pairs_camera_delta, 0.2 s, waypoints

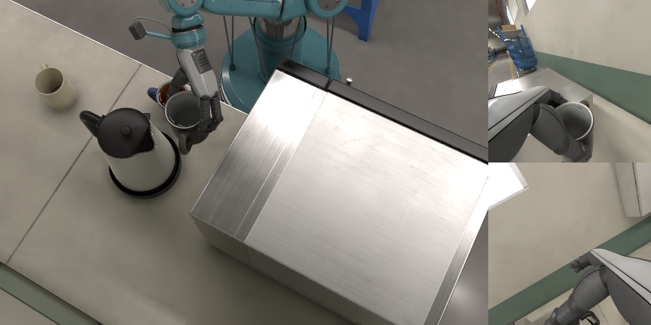R -343 -384 931, 51 86 8, -86 51 -1, 96, tips 15 -12 123, 21 106 124, 4 106 125. L -109 -91 1060, -32 64 70, -71 -65 28, 70, tips 15 -2 125, 22 -87 125, 4 -88 125. Camera 1312, -6 -33 -94

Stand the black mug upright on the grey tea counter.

R: position x=+0 y=-1 z=+0 | L: position x=-5 y=-10 z=+50 rotation rx=-0.2 ry=-1.7 rz=-4.3 grip=-14 thumb thumb_x=+3 thumb_y=-36 thumb_z=-3 index index_x=-1 index_y=+30 index_z=-5 middle middle_x=+0 middle_y=+14 middle_z=-2
